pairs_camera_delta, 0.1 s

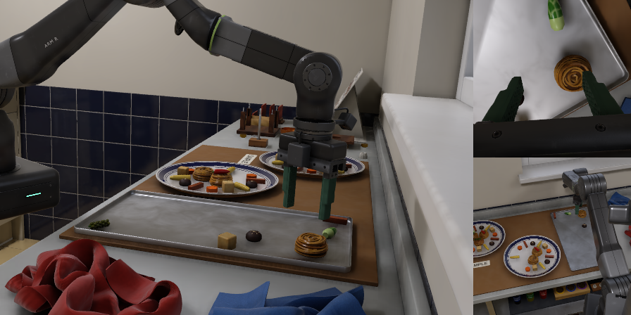R 120 84 888, -6 97 23, 70 20 -69, 67. Base. Camera 356, 6 -97 -22

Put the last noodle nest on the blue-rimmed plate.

position x=+7 y=+16 z=-25 rotation rx=-0.3 ry=+1.7 rz=+0.2 | base forward=+0 left=+0 turn_left=+0.0
